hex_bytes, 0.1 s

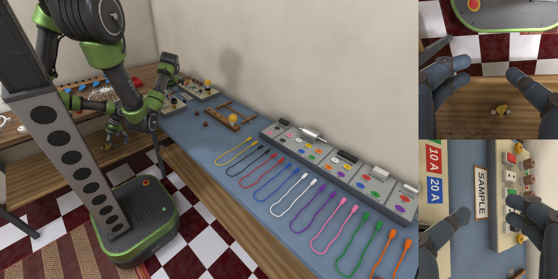R -186 507 1071, 18 64 74, 50 -71 49, 40, tips 0 -29 146, 12 28 147, -12 28 146. L -558 794 891, 0 100 0, -84 0 -54, 40, tips 0 29 145, 12 -28 147, -12 -28 146. Base. Camera 1413, 0 65 76, 100 0 0

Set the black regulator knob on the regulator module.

7DF81682486D732A06AF2800800800800800800800800800800800800800800800AE5800800800800800800800800800800800800
